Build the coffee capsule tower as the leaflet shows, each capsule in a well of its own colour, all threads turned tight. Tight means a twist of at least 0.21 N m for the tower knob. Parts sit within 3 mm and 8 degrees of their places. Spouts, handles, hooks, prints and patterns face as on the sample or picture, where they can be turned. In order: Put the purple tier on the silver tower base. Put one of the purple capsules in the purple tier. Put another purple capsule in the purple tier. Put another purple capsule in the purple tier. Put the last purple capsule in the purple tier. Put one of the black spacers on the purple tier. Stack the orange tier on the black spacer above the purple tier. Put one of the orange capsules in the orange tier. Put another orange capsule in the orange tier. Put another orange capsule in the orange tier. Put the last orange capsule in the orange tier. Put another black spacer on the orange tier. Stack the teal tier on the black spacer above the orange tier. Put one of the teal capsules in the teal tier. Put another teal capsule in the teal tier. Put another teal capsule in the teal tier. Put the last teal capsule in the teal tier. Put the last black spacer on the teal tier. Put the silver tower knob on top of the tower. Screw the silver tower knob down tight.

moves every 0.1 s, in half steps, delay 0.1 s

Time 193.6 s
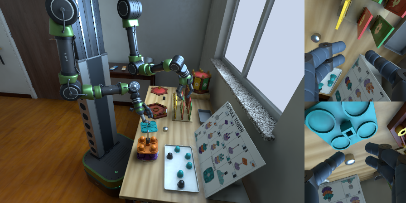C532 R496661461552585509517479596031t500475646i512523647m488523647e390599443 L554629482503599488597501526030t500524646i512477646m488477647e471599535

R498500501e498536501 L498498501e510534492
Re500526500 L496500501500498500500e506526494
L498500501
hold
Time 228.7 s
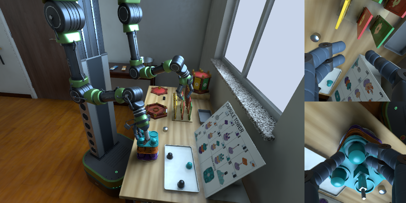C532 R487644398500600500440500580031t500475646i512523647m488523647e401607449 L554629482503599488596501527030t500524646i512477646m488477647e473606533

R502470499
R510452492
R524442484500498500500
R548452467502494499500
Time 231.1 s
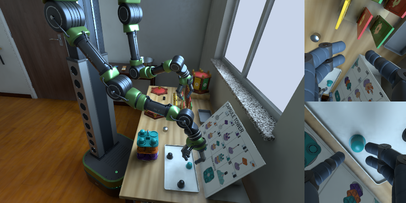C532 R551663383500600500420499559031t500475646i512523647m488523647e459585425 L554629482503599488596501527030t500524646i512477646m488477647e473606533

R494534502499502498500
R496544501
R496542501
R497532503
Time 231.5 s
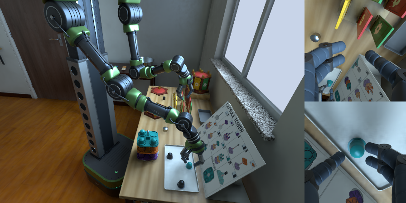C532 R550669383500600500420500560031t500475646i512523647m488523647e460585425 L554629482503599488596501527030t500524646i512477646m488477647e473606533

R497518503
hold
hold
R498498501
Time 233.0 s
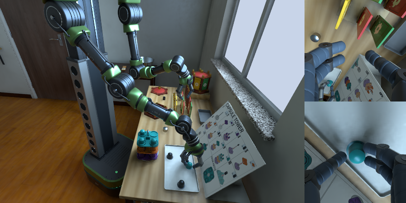C532 R550672384500600500420500560023t500479646i512519647m488520647e462583424 L554629482503599488596501527030t500524646i512477646m488477647e473606533

Rt500502500i500494500m500494500
Rt500503499i500497499m500498499
Rt500507497i500496498m500496498
R497498499
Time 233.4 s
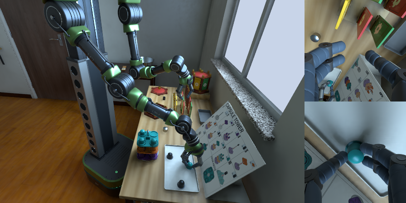C532 R550672384500600500420500560019t500481646i512516648m488517647e462583424 L554629482503599488596501527030t500524646i512477646m488477647e473606533

R497490499
R498478501
R489460506t500505498m500495498
R475438514
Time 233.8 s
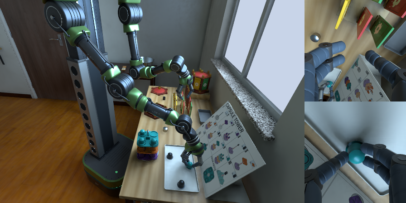C532 R550670383500600500420500560018t500482646i512516647m488518647e461583425 L555629482503599488596501527030t500524646i512477646m488477647e473606533

R452424528
R428416545
R411416555501502502500
R402416562
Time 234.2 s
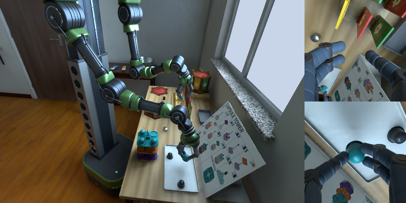C532 R543658388501600500420501560017t500483645i512516647m488517647e450592429 L554629482503599488596501527030t500524646i512477646m488477647e473606533

R399418563
R399420563
R397422563501502502500
R393428565
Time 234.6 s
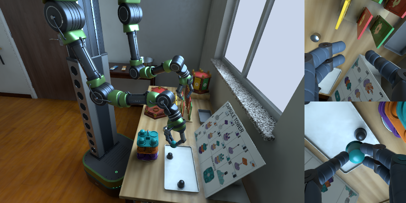C532 R526645398500600500421500561017t500483645i512516647m488517647e433601437 L554629482503599488596501527030t500524646i512477646m488477647e473606533

R393438565
R397452563501502502500
R414472553
R439494539501504502500
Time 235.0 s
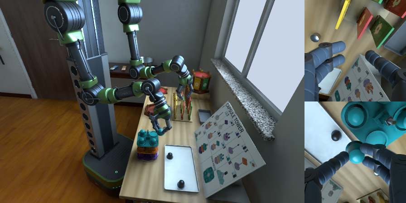C532 R510635409500600500421500562017t500483645i512516647m488517647e419606443 L554629482503599488596501527030t500524646i512477646m488477647e473606533

R463506523
hold
hold
hold
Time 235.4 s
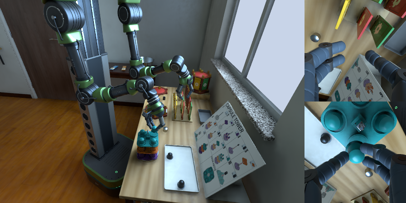C532 R504636412500600500422500563017t500483645i512516647m488517647e411607446 L554629482503599488596501527030t500524646i512477646m488477647e473606533

hold
R497506503
R496516506501500502500
R496530508
R497538505
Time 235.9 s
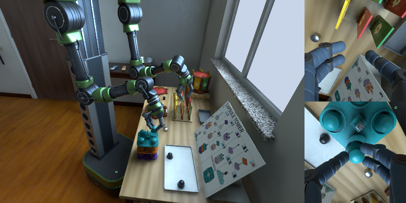C532 R503637413499600500422499563017t500483645i512516647m488517647e411607446 L554629482503599488596501527030t500524646i512477646m488477647e473606533

R497536503
R496528501
R496518501
hold
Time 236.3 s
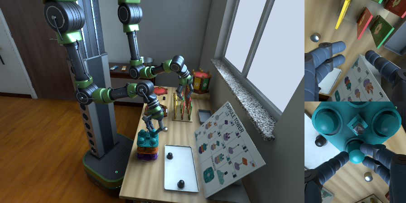C532 R503643413498600500422498563017t500483645i512516647m488517647e409607446 L554629482503599488596501527030t500524646i512477646m488477647e473606533

hold
hold
hold
hold
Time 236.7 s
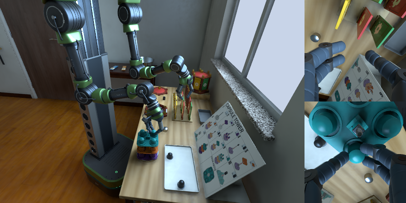C532 R503644413499600500422499563017t500483645i512516647m488517647e409607447 L554629482503599488596501527030t500524646i512477646m488477647e473606533

hold
R499500503
hold
hold
R498500501
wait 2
Rt500502499i500498499m500498499 L493500511502496499500
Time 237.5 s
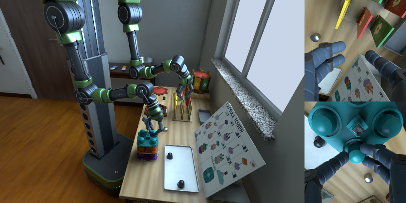C532 R503644413498600500422499563017t500483645i512516647m488517647e409607447 L554629482503599488596501527030t500524646i512477646m488477647e473606533

Rt500499500i500499500m500499500 L487504525504492501500
Rt500499500i500502500m500502500 L479508551509482501500
Rt500498500i500503500m500503500 L470514575512472504500
Rt500496500i500505500m500504500 L462518595515462506500
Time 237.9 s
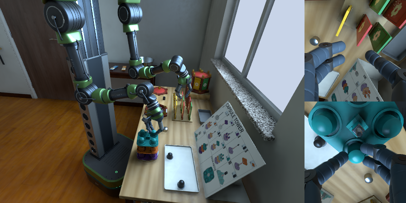C532 R503644413498600500422499563020t500481645i512517647m488519647e409607447 L553630487503600491595500532030t500524646i512477646m488477647e471607534

Rt500495500i500507500m500505500 L457520607517458507500
Ri500505500m500503500 L455524614520456508500
R500496500 L454526616518454511500
R500488500 L454532616519454513500
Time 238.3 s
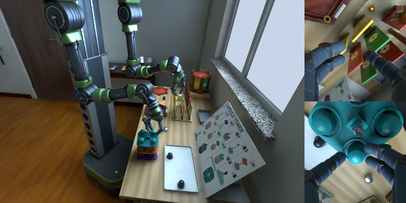C532 R503644413499600500422499563030t500476645i512523647m488523647e409607447 L546634504500600500584500554030t500524646i512477646m488477647e465607540

R497474499 L457536613517454513500
R492454496500502500500 L460546610518454515500
R484436489500508500500 L464552607516454516500
R461436471500520500500 L467560605514454517500
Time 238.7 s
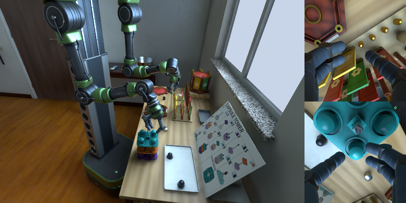C532 R503639413499600500423499563031t500476645i512523647m488523647e409607446 L539640523491599508567500574030t500524646i512477646m488477647e459607543

R438442453500532500500 L469564605512456517500
R420454442500542500500 L471566604512456517500
R410464437500546500500 L471566604510456518500
R404470439500548500500 L474566599509456516500
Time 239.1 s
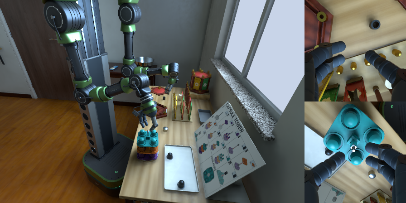C532 R493630405499600501435499576031t500476645i512523647m488523647e408607446 L534651540478597511546501589030t500524646i512477646m488477647e456607543

R403474441498548501500 L477564590508460516500
R402478444499548503500 L483556564506472511500
R402480444499548503500 L488546542504484507500
R402482444499548503500 L494528519503492503500
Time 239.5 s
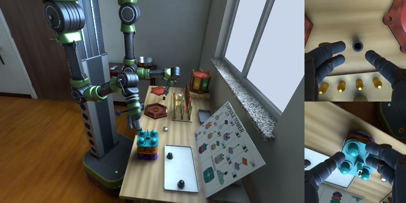C532 R477626396499600501458499591031t500476645i512523647m488523647e403607448 L530661554468594508527501596030t500524646i512477646m488477647e458607542

R399480443498548501500 L496514508
R399480443498548501500
R400480445498548501500
R402482444498548501500
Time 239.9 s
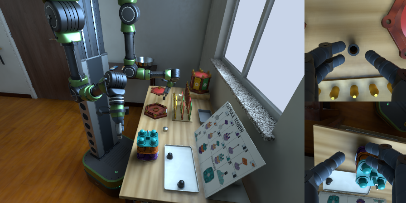C532 R461623386500600501484499599031t500476645i512523647m488523647e399607451 L530664555467594509525500597030t500524646i512477646m488477647e458607542

R402482446500548500500
R400482445499548503500
R400480445499548503500
R400480445499548503500
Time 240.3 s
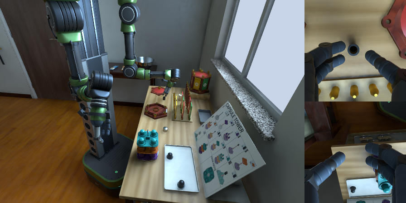C532 R445620377500600501512499599031t500476645i512523647m488523647e400607452 L530664555467594509525500597030t500524646i512477646m488477647e458607542

R400480445498550501500
R400480445498550501500
R402482446499548503500
R407482448501544502500
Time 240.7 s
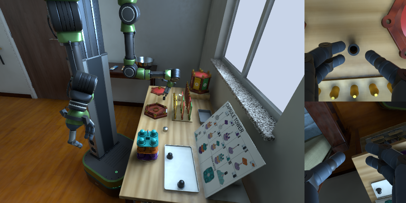C532 R429617368500600501539499592031t500476645i512523647m488523647e402607449 L530664555467594509525500597030t500524646i512477646m488477647e458607542

R415484452501540502500
R433488463500532500500
R452490476498522501500
R473494488
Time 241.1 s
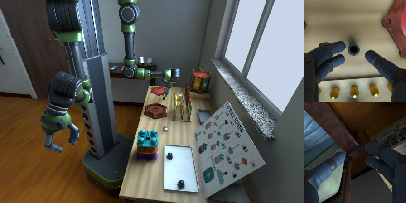C532 R416615360500600501558499581031t500476645i512523647m488523647e405607442 L530664555467594509525500597030t500524646i512477646m488477647e458607542

R488496496499506503500
R496498499
hold
hold
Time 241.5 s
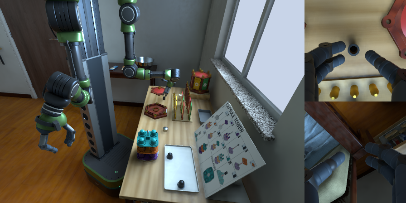C532 R414614359499600500561500579031t500476645i512523647m488523647e405607441 L530664555467594509525500597030t500524646i512477646m488477647e458607542

L497510503
L495522504
L495538504
L494546502
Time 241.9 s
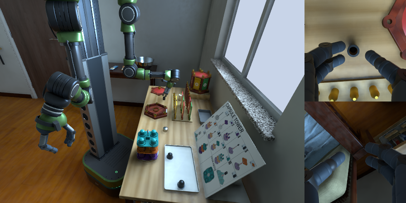C532 R414614359499600500561500579031t500476645i512523647m488523647e405607441 L530666556467594509525500597030t500524646i512477646m488477647e458607542

L496544501498500501500
L498536501
L499522503
hold
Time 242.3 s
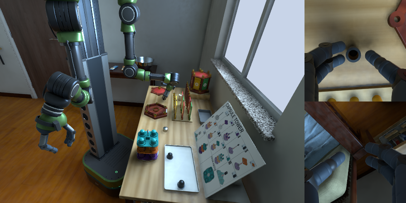C532 R414614359499600500561500579031t500476645i512523647m488523647e405607441 L529673556466594508525500597030t500524646i512477646m488477647e459607542

L498504501
hold
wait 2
Lt500495500i500504500m500505500
hold
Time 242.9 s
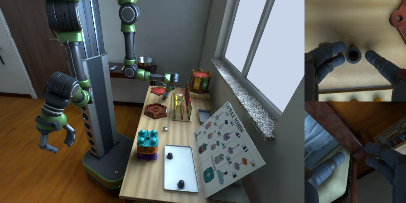C532 R414614359499600500561500579031t500476645i512523647m488523647e405607441 L529674556467594508525500597030t500524646i512477646m488477647e459607542

Lt500495500i500504500m500505500
Lt500495500i500504500m500505500
Lt500495500i500504500m500505500
Lt500495500i500504500m500505500
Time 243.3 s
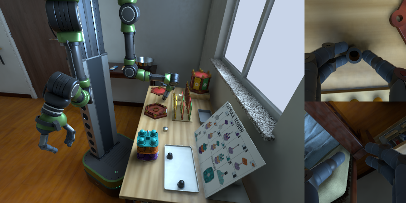C532 R414614359499600500561500579031t500476645i512523647m488523647e405607441 L529674556467594508525500597019t500518646i512481646m488482647e459607542

Lt500500499i500504501m500500499
Lt500497499i500501500m500503499
Lt500494498i500502499m500505498
hold
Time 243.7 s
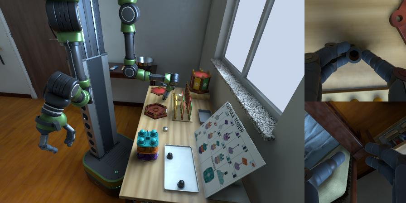C532 R414614359499600500561500579031t500476645i512523647m488523647e405607441 L529674556467594508525500597017t500517646i512484647m488483647e459607542

L499492503t500495499m500504499
L499480503t500496499
L499460492500504500500m500505499
L500438475499514498500
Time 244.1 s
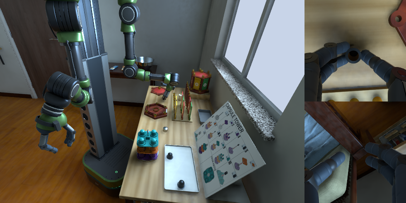C532 R414614359499600500561500579031t500476645i512523647m488523647e405607441 L529673556467594508525500597016t500516646i512483647m488483647e458607542

L502424449497524499500
L502422428497536499500i500503499
L502424411496542499500t500495498
L502428405496546499500m500506498
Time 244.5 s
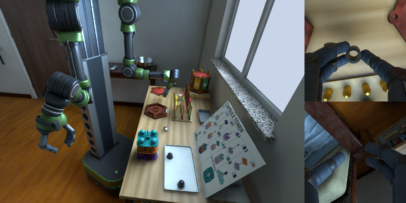C532 R414614359499600500561500579031t500476645i512523647m488523647e405607441 L530662549469594511535501594015t500516646i512484647m488483647e456607543

L504430402496548499500i500504499
L503432400494548502500
L505436401494548502500
L509440400494548502500
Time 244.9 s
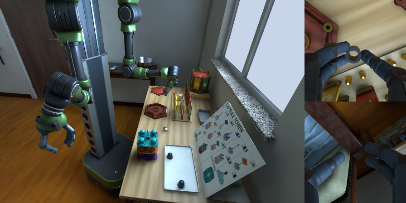C532 R414614359499600500561500579031t500476645i512523647m488523647e405607441 L530650533473595518559502581015t500516646i512484647m488483647e457607544

L513446399494548502500
L518450395494548502500
L521456390495548504500
L524460381495546504500
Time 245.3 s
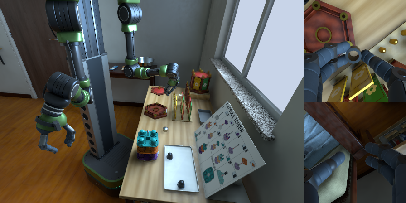C532 R414614359499600500561500579031t500476645i512523647m488523647e405607441 L533641516477595522579505561015t500516646i512484647m488483647e462607541

L523464372497544503500
L517468366499540503500
L506472363499538503500
L492474361500536500500
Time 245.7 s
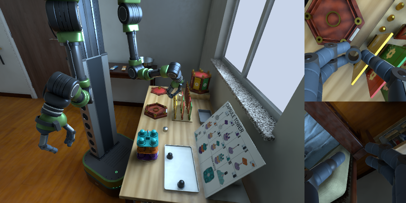C532 R414614359499600500561500579031t500476645i512523647m488523647e405607441 L537635496482595526592507539015t500516646i512484647m488483647e472606532

L477478365500536500500
L461480368499534498500
L447482372499534498500
L438482375501532497500
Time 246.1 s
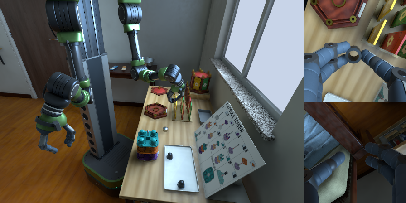C532 R414614359499600500561500579031t500476645i512523647m488523647e405607441 L534631473487594531598507519015t500516646i512484647m488483647e477604520

L430484378501532497500
L426486379501532497500
L425486381499532496500
L425486381499532496500
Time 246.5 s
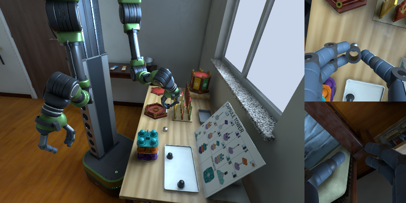C532 R414614359499600500561500579031t500476645i512523647m488523647e405607441 L524629452495594534600505501015t500516646i512484647m488483647e476600509

L423486382499532496500
L423486382499532496500
L424486384499532496500
L424488384499532496500
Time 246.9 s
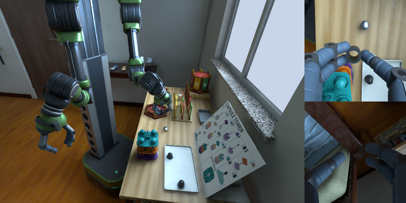C532 R414614358499600500561500579031t500476645i512523647m488523647e405607441 L512627432504594534598503483015t500516646i512484647m488483647e473596498

L425490388499532498500
L430494395499530498500
L440502414497524499500
L457510440497516499500
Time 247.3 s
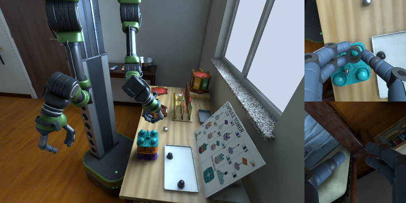C532 R414614358499600500561500579031t500476645i512523647m488523647e405607441 L500625413511594533594501465015t500516646i512484647m488483647e468589486

L474512466497510499500
hold
hold
hold
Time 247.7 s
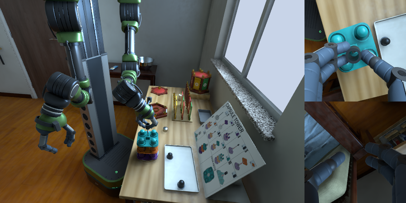C532 R414614358499600500561500579031t500476645i512523647m488523647e405607441 L494627405515594532591500458015t500516646i512484647m488483647e465585481

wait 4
L501498504
hold
hold
hold
L501500504497500503500
L502504506496500508500
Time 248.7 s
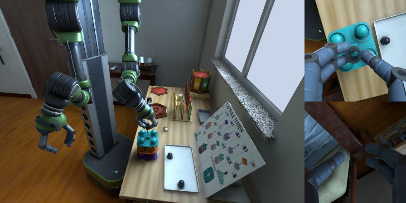C532 R414614359499600500561500579031t500476645i512523647m488523647e405607441 L495627405515594531591500458015t500516646i512484647m488483647e465585481

L504510505493500511500
L504516505494500513500
L504522505494500508500
L501526504
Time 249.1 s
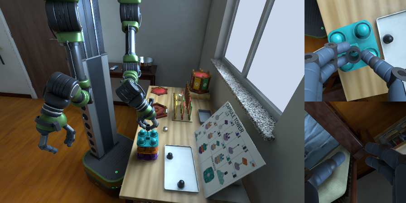C532 R414614359499600500561500579031t500476645i512523647m488523647e405607441 L495629405509595528591504458015t500516646i512484647m488483647e467586482

L499530504
L499530503
L499530503
L499530503
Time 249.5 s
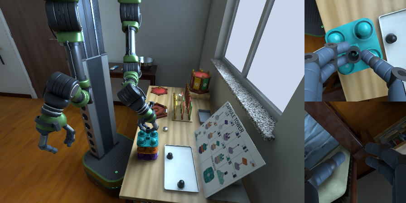C532 R414614358499600500561500579031t500476645i512523647m488523647e405607441 L495634405508596527591504458015t500516646i512484647m488483647e467587483

L499528504
L499526504
L501516502
L501508502
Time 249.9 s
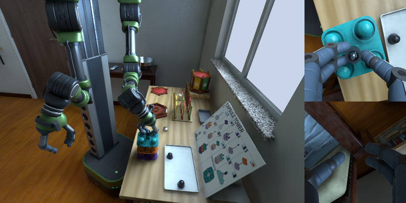C532 R414614359499600500561500579031t500476645i512523647m488523647e405607441 L495639405508596527591504458015t500516646i512484647m488483647e467587484

hold
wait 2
Rt500496500i500504500m500504500 Lt500498499i500502499m500503499
Lt500501500i500501500m500501500
Ri500503500 Lt500501500i500498500m500498500
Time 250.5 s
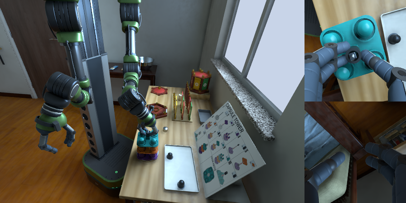C532 R414614359499600500561500579032t500475645i512524647m488524647e405607441 L495640405508596527591504458015t500516646i512484647m488483647e467587484

Lt500502500i500497500m500497500
Lt500504500i500496500m500496500
Lt500506500i500495500m500495500
Li500497500m500497500
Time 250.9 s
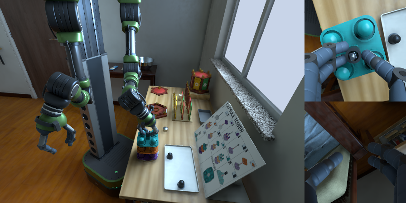C532 R414614359499600500561500579038t500472645i512527647m488527647e405607441 L495640405508596527591504458021t500519646i512481647m488481647e467587484

hold
Lm500500499
hold
R506498506 L499492503
R516500511499498498500 L499482503
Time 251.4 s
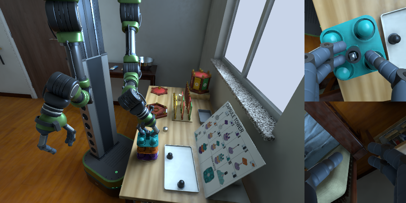C532 R414614359499600500561500579038t500472645i512527647m488527647e405607441 L495640405508596527591504458028t500524646i512478647m488478646e467587484

R537502522499494498500 L504468511500498500500
R562504534501488497500 L514454525498494501500
R588506549501484497500 L530450545498488501500
R606508560501482496500 L545456567496480501500
